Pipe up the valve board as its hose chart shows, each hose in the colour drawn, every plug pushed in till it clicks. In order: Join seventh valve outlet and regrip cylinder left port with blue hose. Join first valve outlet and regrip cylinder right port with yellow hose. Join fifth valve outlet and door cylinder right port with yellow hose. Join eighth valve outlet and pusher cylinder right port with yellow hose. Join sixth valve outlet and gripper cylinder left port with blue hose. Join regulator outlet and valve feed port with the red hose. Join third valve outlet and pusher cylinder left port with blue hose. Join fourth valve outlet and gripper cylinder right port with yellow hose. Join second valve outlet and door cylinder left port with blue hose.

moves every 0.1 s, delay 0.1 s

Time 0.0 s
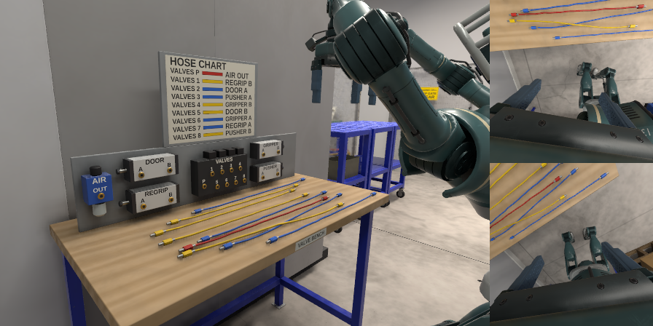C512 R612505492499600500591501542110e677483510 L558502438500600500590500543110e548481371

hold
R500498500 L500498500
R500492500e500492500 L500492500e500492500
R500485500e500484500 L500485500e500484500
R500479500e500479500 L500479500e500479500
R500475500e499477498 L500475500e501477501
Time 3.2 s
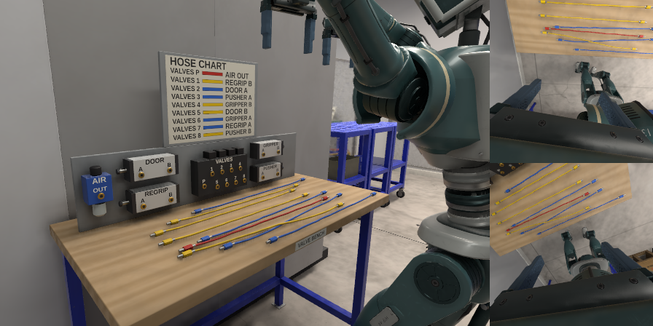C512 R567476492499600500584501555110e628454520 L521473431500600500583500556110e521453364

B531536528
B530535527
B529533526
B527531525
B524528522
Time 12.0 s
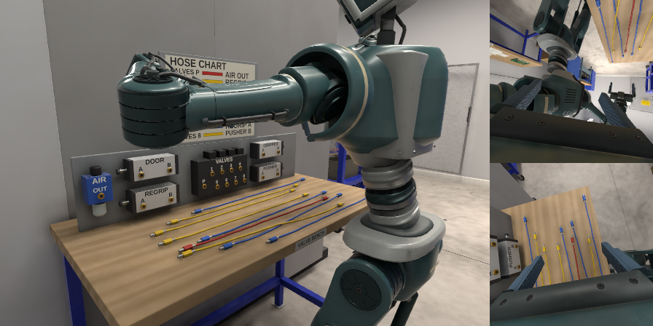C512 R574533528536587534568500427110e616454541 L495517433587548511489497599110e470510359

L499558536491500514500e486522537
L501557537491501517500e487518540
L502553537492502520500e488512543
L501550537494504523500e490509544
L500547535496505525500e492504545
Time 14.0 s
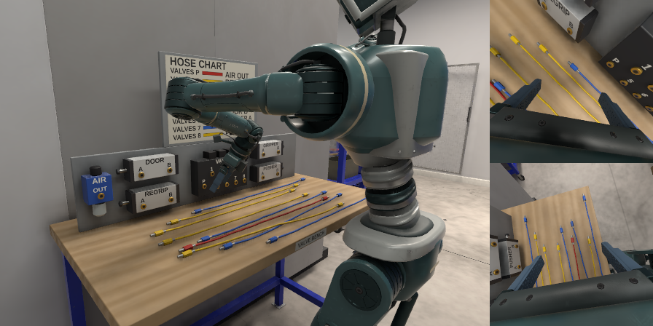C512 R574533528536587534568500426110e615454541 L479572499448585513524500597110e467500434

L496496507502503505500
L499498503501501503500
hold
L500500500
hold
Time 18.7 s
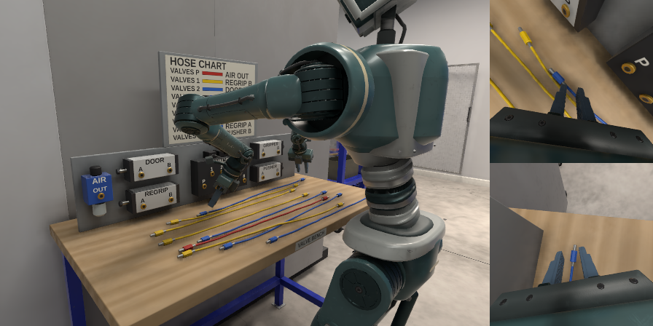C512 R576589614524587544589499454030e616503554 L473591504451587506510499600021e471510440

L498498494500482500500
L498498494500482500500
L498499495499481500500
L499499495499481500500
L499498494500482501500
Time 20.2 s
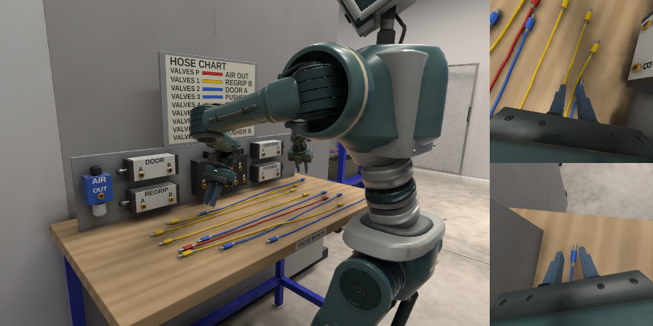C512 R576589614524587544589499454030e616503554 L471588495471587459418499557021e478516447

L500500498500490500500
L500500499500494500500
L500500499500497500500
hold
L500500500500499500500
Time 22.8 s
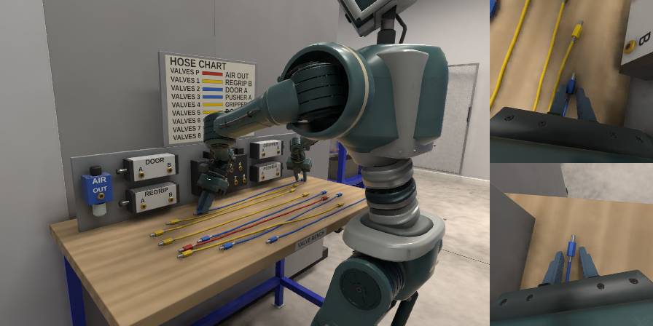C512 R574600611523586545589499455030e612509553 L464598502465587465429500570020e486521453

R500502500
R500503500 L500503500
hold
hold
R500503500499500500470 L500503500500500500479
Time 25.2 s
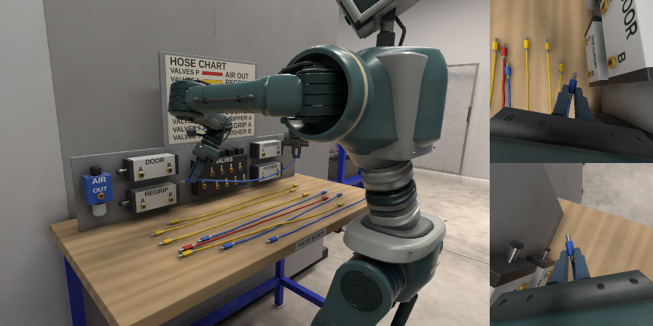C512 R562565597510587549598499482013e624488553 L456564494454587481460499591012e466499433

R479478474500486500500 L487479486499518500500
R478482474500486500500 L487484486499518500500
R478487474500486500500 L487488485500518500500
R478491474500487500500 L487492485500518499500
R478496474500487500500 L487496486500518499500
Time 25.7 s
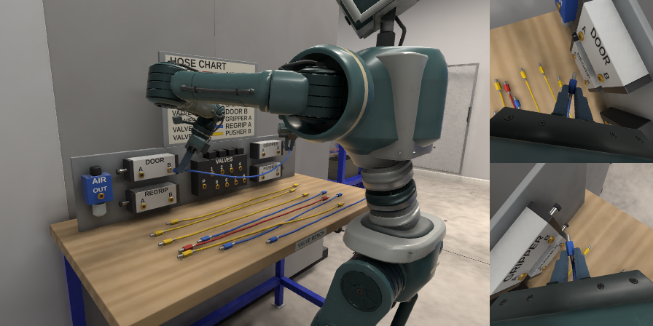C512 R551556584497587550600499506013e624484553 L449556486451587496490499600012e461494419

R478499474499486500500 L488498486500518500500
R478500474499486500500e488494499 L488499485500518500500
R478500474500486500500e487494499 L488500485500518500500
R478503472500486500500 L487503485500518500500
R478507471500487500500 L488506484500518500500
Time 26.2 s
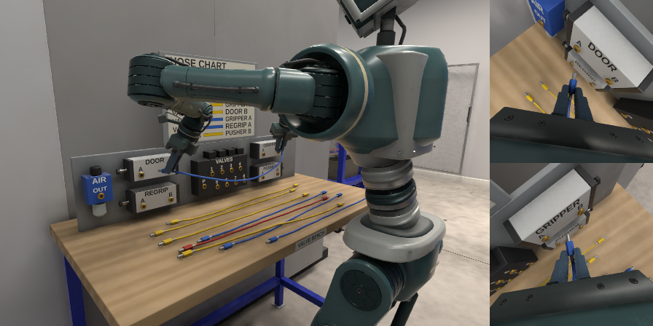C512 R538556567483587547594500535013e617482552 L441556477453587515529500596012e458493397

R476510470500487500500 L487510483500518500500
R474514468500486500500 L486514482500518500500
R473519467500486500500 L486518481500519500500
R473522467499486500500 L486522480500518500500
R472525468499486500500 L485525481500517500500
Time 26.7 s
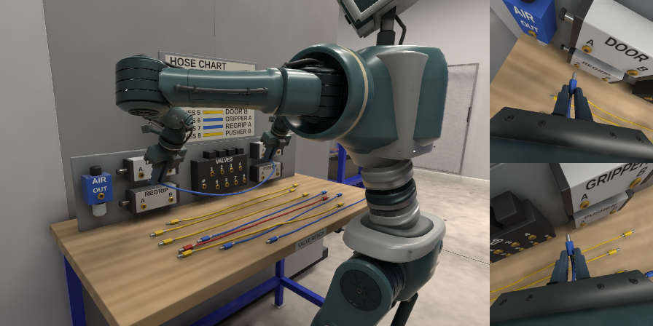C512 R525563552473587541583499556013e607485552 L435563468460587529558500582012e460496382

R472526472500488501500 L484526484500517500500
R477523487500492501500 L484523495500511500500
R483518503e486508496 L486518506500504500500
R490512508500499500500 L491511509
R496506506 L495506505
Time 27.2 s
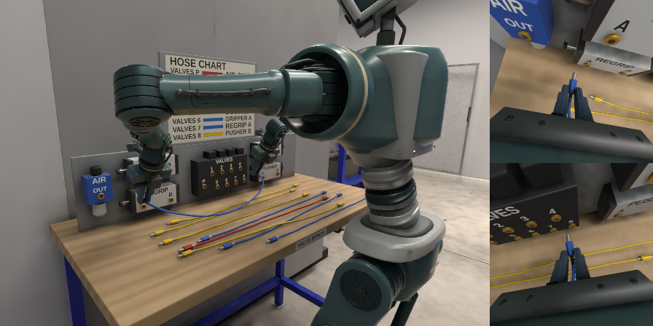C512 R512576544467587536574500568013e593492549 L426576466467587536573499569012e461500378

R499502502 L498502502500500500500
hold
hold
hold
hold
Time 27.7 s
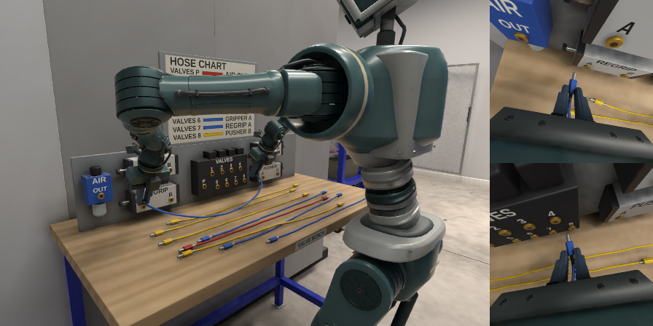C512 R512576545466587536574500568013e592493549 L425576466467587536573499569012e461500379

hold
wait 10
R496504498 L501505504
R491510495 L503511509
R484518492 L505518515
R480521490 L506522519e496507524
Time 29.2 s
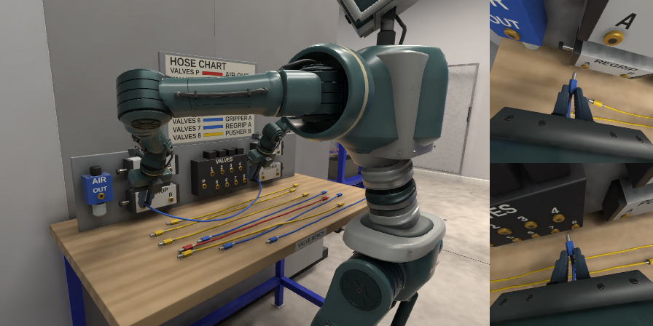C512 R509579544467587536574500568013e590494548 L426579469467587536573499569012e460501381

R482517494 L503518518e497506522
R487510501 L498509515500501500500e498504517
R491504504 L496503510e499503511
R494500505 L495500507e499501509
R495499505 L495500505
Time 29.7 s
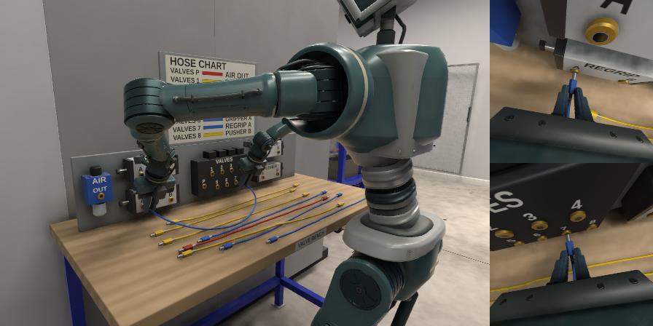C512 R501586543467587536574500568013e581500543 L426586477467587536573500568012e459504392

R496500506 L495500506
L495500506
R498500504
hold
hold
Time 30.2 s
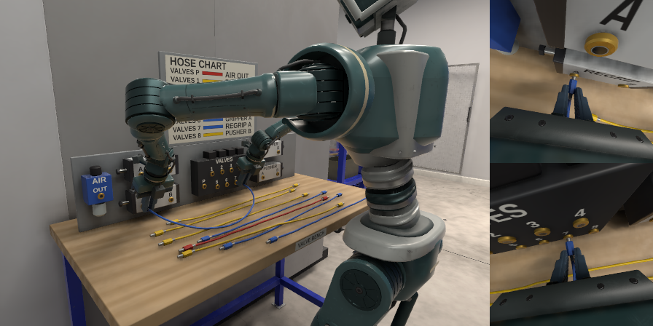C512 R500586544467587536573500568013e581501543 L425586478467587536573500568012e459504394

R497500505 L496500505
R493499508 L493500508
R491499510 L491500510
R490499511 L490500511
R493499509 L492500509
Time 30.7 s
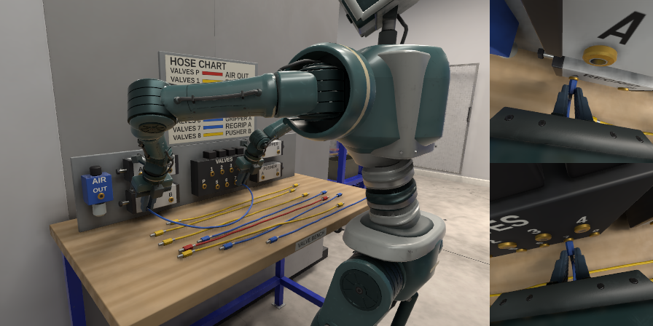C512 R499586545468588535574500568013e580501542 L424586479468588535573500568012e459504396

R493499509501500502500
hold
hold
R497499504 L496500504
R500500500 L500500500
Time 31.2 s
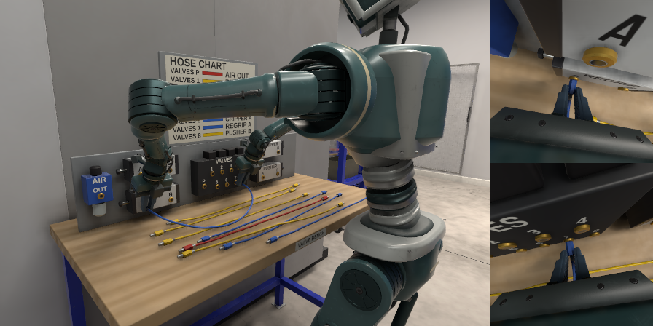C512 R499586545467588535574501568013e580501543 L424586479468588535573500568012e459504396

R501499499 L501499499
R501499500
hold
hold
R501499500500500500514 L500499500500500500515
R501499500500500500508 L501499500500500500508
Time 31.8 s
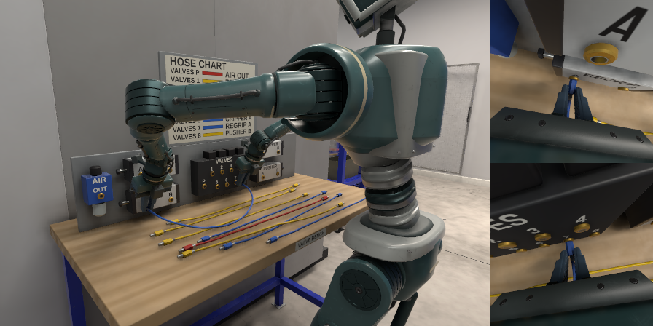C512 R499586545466587536574501568013e581501543 L424586479467587536573499568012e459504394

hold
hold
R501496498 L501496498
R504487495 L503488495
R510480497500504500500 L506479494500497501500
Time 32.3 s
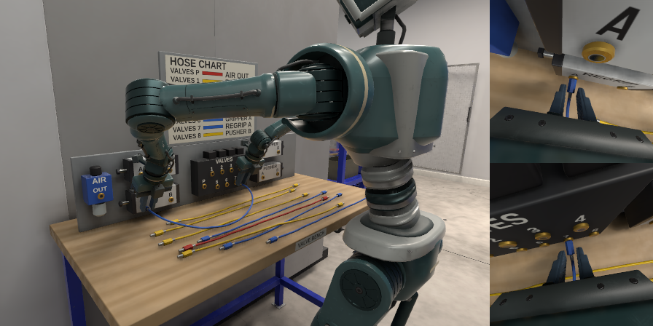C512 R499584544466587536574501568021e582499544 L424584479467587536573499568020e459503393

R519476502500509500500 L510475494500491501500
R524480508500514500500 L510480496500486500500
R525489515500517500500 L508489500500483500500
R524497519500518499500 L507497502500482500500
R524499520500519499500 L507500502500482500500
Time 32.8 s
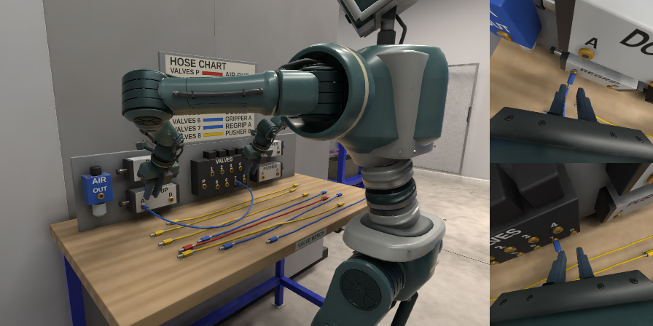C512 R509575547474587542585501552021e588494547 L429575477460587529559500581020e459500391

R524499519500519500500 L507499503500482500500e499499516
R525499519500519500500 L507499503500482500500e499497519
R525499519500519500500e508497503 L506499502500482500500
R524499518500519499500e509496503 L507499502500481500500
R524499518500518500500 L507499502500482500500
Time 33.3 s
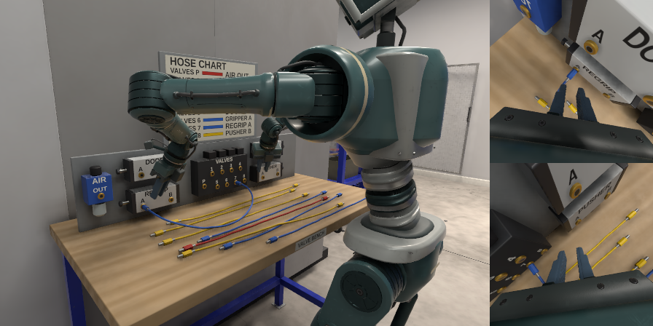C512 R524574559493587549599500515021e594493549 L433574478452587512524499597020e458500402

R525501518500518500500 L507500502500482500500
R524500518500519499500 L508500502500482500500
R523500517500519499500 L508501501500482500500
R523502517500519500500 L508501501500482500500
R524503517500518500500 L508502502500482500500
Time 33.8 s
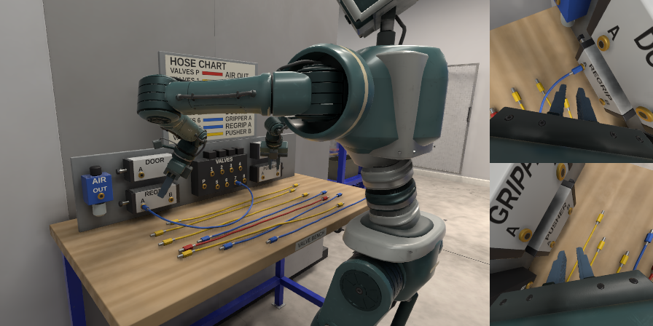C512 R538574569511587548598499478021e599494551 L437574479451587495488499599020e460502412

R525504517500518500500 L508503503500482500500
R525506518500518500500 L509505502500482500500
R526508518500519500500 L509506502500482500500
R526510518500519500500 L509507503500482500500
R526511518500519500500 L509509503500482500500
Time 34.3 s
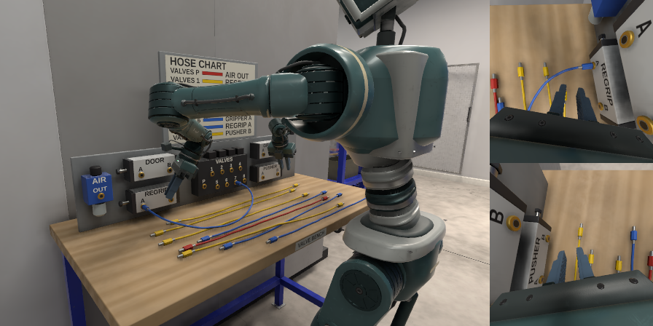C512 R552578579528587541584499445021e605497552 L442577480455587478455499589020e462505422

R526512518500518500500 L510510502500482500500
R520516515500514500500 L508514502500485500500
R511522508501508500500 L504521501500492500500
R504521503 L502521501500497500500
R501513501500501499500 L500514500
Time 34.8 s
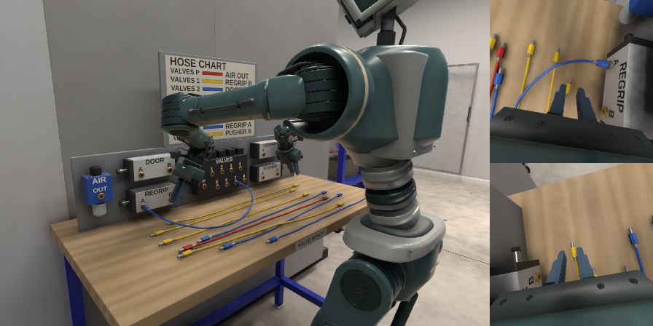C512 R562587586538587533567499426021e606504552 L446585481463587468434499575020e466512429

R500506500 L500506500
hold
hold
L500500500
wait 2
R499503500 L500503500500502500500
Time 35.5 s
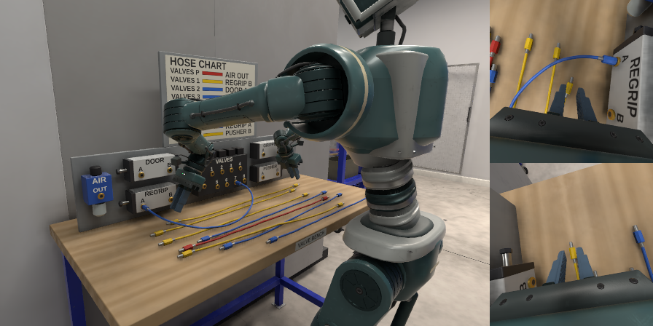C512 R562589586538586533567499426021e605505552 L446588481462587468434499575020e466512429

R499507500500499501500 L501507500500505500500
R498512499 L501512499500509500500
R498516499500499500500 L501516499500510499500
R498517499 L501517500500507500500
R500515500 L501515500
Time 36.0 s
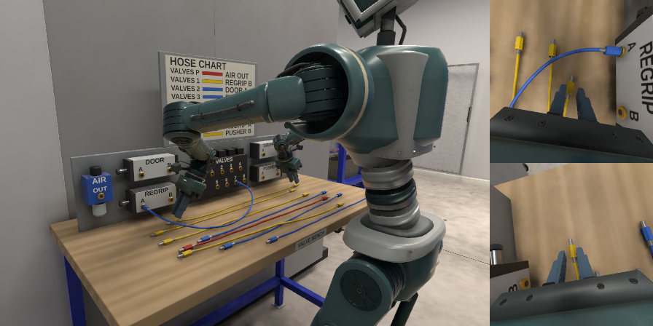C512 R561596586537587533568499427021e602508551 L446595481459587473444499583020e466515428

R500511500 L501511500
R500507500 L500508500
R500504500
hold
hold
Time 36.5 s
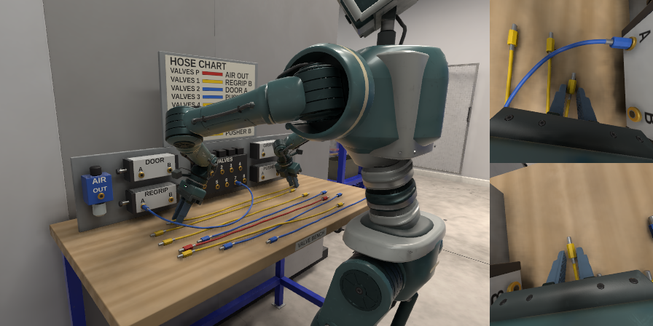C512 R561599585537587534568499427021e601511550 L447598481458587473445499583021e467517429

R500502500500500500479 L500502500500500499479
hold
hold
hold
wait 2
R499493501 L499493501
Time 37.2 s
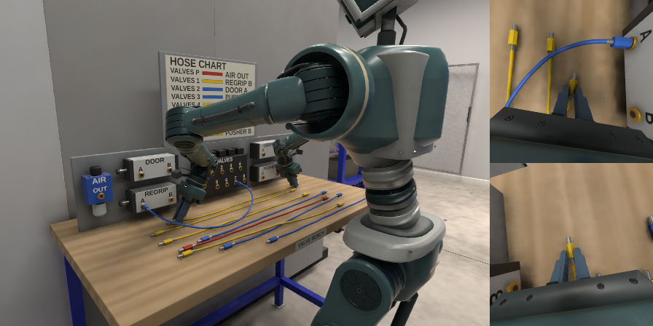C512 R561599585537586534568499427013e601511550 L447598481459587473445500583012e467517429

R498482500500499500500 L500482501
R496467496500497500500 L500468501500502500500
R492458491500495500500e507472504 L501458501500505500500
R486455486500491500500 L500456500500509500500
R481457481499486500500 L499459499500512500500
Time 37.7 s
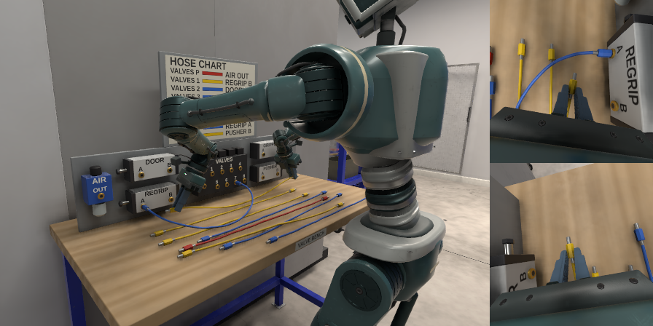C512 R558584583535586536573500431013e605499552 L447582481457587476450499586012e463507424

R478460478499484499500 L499463499499514500500
R477464478500483499500 L499466499499516500500
R476469477500482500500 L499470500500516500500
R475473476500482500500 L499474500500516500500
R475478476500483500500 L500479499500516500500
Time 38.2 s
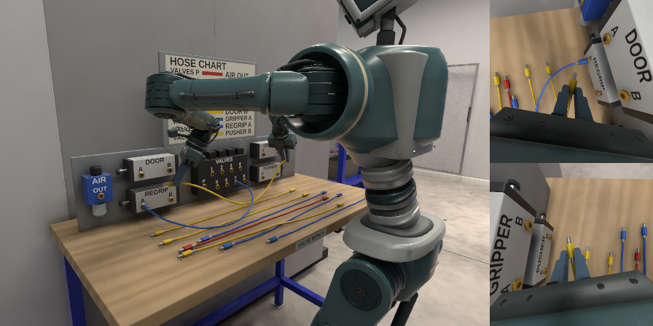C512 R547565572523587544590499456013e605490552 L447565481452587488474499597012e460498416

R475482476500482500500 L499483499500516500500
R475487476500482500500 L499488499500516500500
R475491476499483500500 L500492499500516500500
R475495476499482500500 L500495499500516500500
R475498476500482500500 L500498499500515500500
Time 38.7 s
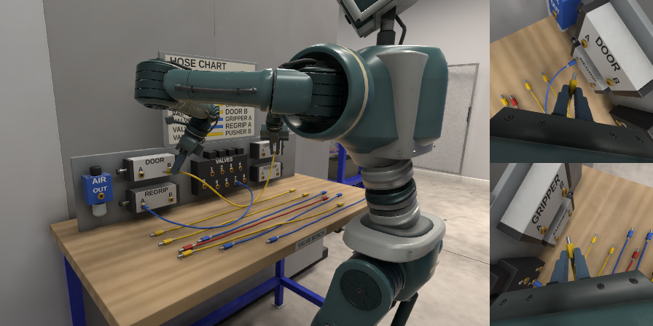C512 R532556557505587549600499492013e597484549 L446556480451587505508499600012e459493405

R475499475500482501500 L501500499500515500500
R475500475500483500500e486495494 L500501499500516500500
R474501474500482500500 L500502499500516499500
R473501473500482500500 L501505499500516499500
R472501471499482500500 L501510499500516500500
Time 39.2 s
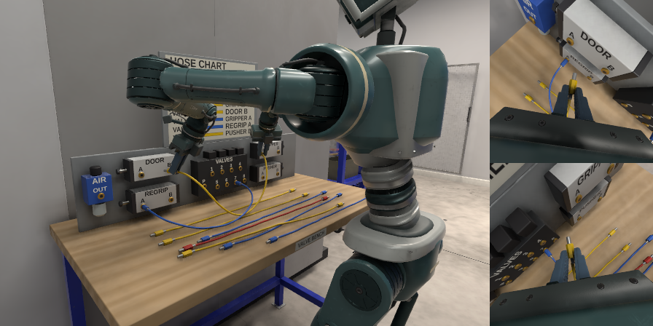C512 R518555543487587548596499526013e588483546 L447556480455587519538499593012e458494396

R471501470499482500500 L501514498500516500500
R469502468500482501500 L501518497500516500500
R468503467500482501500 L501522498500516500500
R467504468500482500500 L500526499500516500500
R468506474500484500500 L498526501500514500500
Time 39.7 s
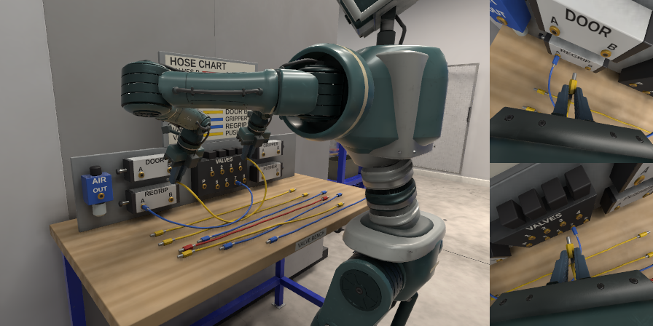C512 R501557526472587540582500558013e576485539 L447566479462587532565500576012e459498389

R474510488500490501500 L494523506500509500500
R483512504500496501500 L490518511500504500500
R491510508 L492511510
R496506505 L496505505
R499502501 L499501501
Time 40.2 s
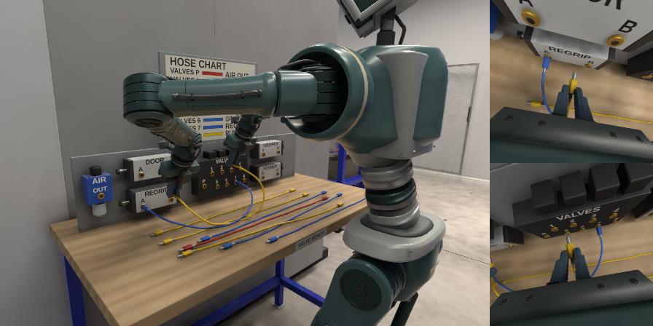C512 R490562523466587536574500568013e572490536 L443576483467587536573500568012e459501393

hold
L500500500
R500500501
hold
L500500500
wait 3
R496505498 L502505504
R490511497 L504511509e499501512
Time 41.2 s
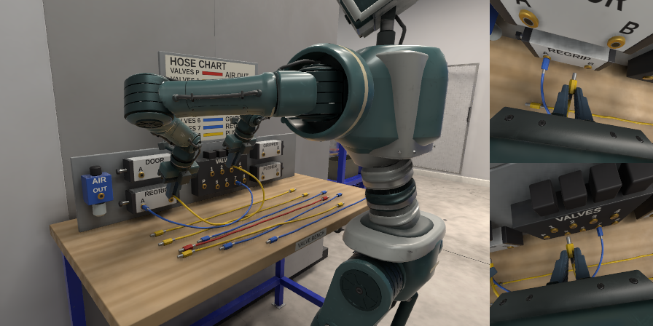C512 R490562523466587536574500568013e571490536 L443576483466587536573500568012e459502394

R483518495e485513488 L506518516
R480521494e481514484 L506521520
R482516498 L503517518
R486510502 L499511514
R491504505 L497504510
